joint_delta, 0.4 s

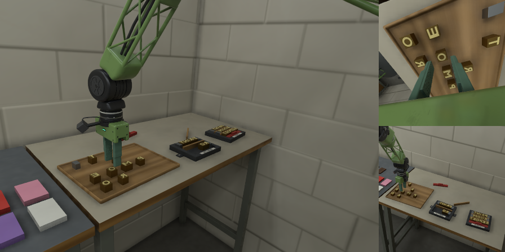R joints -12 60 84 -1 35 -77, 967 187 49, 0 -1 -100, 100 0 0, 40. Torso joints 816. Base. Camera 370 531 395, 62 -72 -30, -74 -67 8

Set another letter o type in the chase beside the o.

R498501498503500500500 B500500500
